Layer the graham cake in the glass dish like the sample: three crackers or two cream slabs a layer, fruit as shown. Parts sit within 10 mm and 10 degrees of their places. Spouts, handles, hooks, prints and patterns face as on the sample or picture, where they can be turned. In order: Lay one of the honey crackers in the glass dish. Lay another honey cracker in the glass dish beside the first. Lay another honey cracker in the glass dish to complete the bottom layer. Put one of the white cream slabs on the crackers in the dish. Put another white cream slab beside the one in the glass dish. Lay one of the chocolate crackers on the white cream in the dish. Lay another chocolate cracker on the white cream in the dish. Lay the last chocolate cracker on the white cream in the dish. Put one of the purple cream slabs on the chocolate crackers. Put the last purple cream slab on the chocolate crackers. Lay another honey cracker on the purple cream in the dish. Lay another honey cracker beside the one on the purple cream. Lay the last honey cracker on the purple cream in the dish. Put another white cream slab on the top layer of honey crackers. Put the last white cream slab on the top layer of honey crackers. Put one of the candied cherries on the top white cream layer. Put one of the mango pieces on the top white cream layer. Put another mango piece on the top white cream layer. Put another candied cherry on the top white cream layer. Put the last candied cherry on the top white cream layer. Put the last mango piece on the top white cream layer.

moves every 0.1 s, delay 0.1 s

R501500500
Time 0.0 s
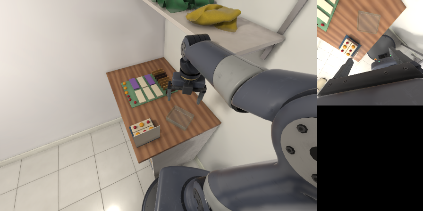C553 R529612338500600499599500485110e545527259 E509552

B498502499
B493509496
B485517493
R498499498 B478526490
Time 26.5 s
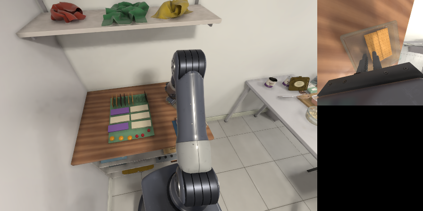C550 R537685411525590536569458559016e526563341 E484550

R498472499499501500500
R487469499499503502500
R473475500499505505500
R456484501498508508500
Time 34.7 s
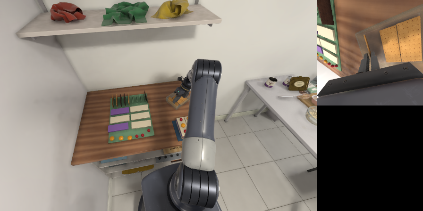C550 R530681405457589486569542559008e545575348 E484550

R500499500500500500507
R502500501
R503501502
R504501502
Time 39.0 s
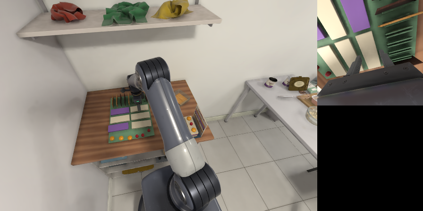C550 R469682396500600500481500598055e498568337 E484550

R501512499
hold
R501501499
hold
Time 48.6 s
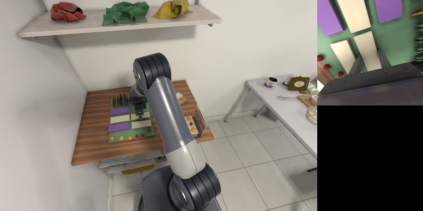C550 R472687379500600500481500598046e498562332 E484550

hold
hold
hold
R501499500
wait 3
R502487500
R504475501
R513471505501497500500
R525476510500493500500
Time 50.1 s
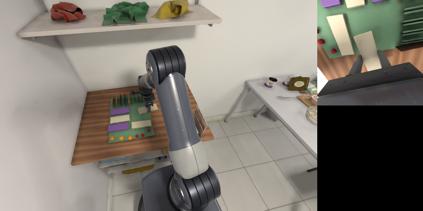C550 R488675387500600500466500594046e509556331 E484550

R554497526501485500500
R554498525501485500500
R553498525500487499500
R553499525500489499500
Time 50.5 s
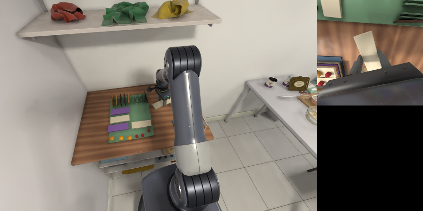C550 R511674398499600500446500584046e522558336 E484550

R552501524500492499500
R549502523501495500500
R539502518501498500500
R527502512
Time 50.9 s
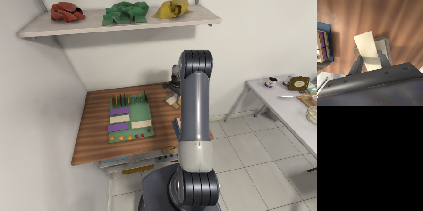C550 R534675409500600500435500576046e533564342 E484550

R513501506
R504500501
hold
hold
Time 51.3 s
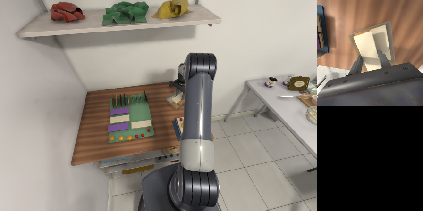C550 R541676413500600500435500576046e537567344 E484550

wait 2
R499498499
hold
R499499499
hold
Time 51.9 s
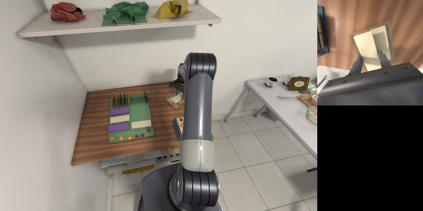C550 R541675413500600500435500576046e537567344 E484550

hold
R501509499
R501518499
R501519499
R501513500500500500506
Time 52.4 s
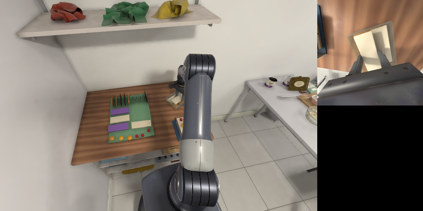C550 R541681413500600500435500576046e537570346 E484550

R500506499
R500501499
hold
hold
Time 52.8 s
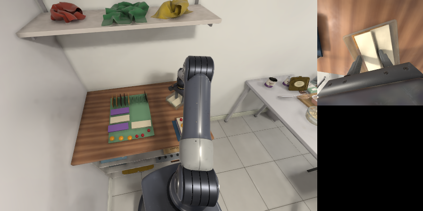C550 R541683413500600500435500576052e537571347 E484550

hold
R500499499500500500471
hold
hold
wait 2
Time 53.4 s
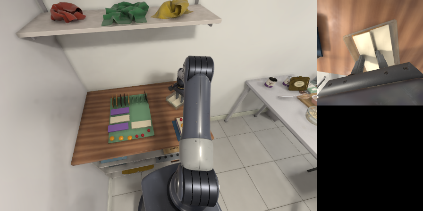C550 R541683413500600500435500576029e537571347 E484550

hold
hold
hold
R500486499
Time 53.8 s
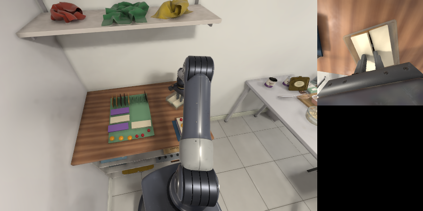C550 R541683413500600500435500576024e537571347 E484550

R498474499501503500491
R488475500501513501500
R478484501500524502500
R473491502500530502500
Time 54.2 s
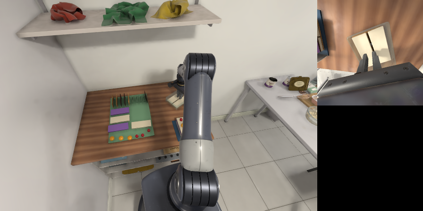C550 R537675413499600500446499584015e534566344 E484550

R471494502501533502500
R470496501501534503500
R470497501501534503500
R470498502501534502500
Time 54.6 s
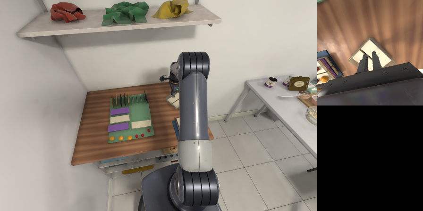C550 R526673414497600502486498599015e530565343 E484550

R471497502500534502500
R471497502500534503500
R471497501501534503500
R471497501501534502500
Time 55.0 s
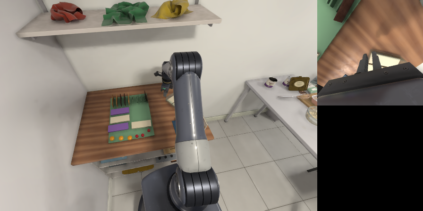C550 R513672415496600504537497593015e524565343 E484550

R471497501501534502500
R471498502501534503500
R469498502501534503500
R464500502500531503500
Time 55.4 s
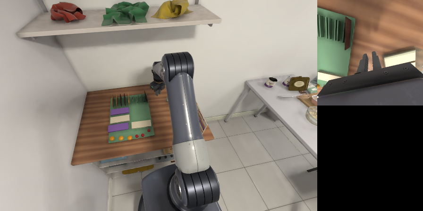C550 R500671416496600508578498562015e517566342 E484550

R460503502500527502500
R464505502500518501500
R472506501501508501500
R485504500501503501500
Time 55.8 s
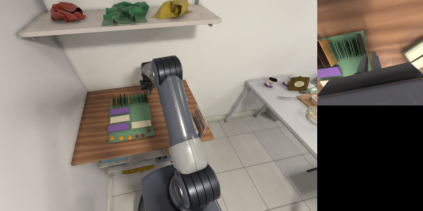C550 R484673417498600510596499528015e508570342 E484550

hold
hold
R501499500
hold
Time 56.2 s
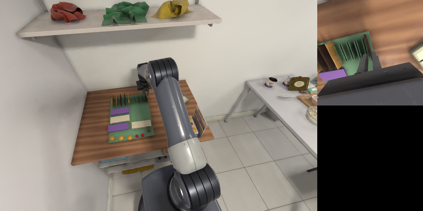C550 R480674418497599510597500526015e506572343 E484550

R501503500
R500507501500499500500
R500509501
R500509500
R501509499
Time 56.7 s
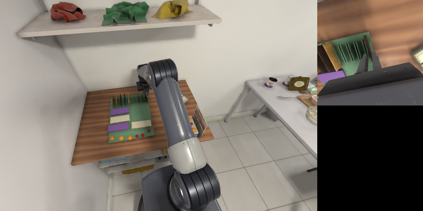C550 R480677418497599510596500526015e506574344 E484550

R501508499
R501505500
hold
hold
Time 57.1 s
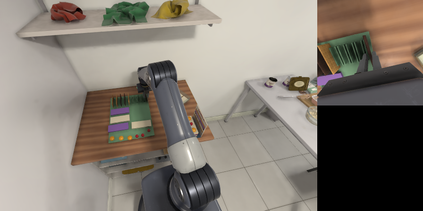C550 R480680418497599510596500527015e506575345 E484550

R501499499500500500492
hold
hold
hold
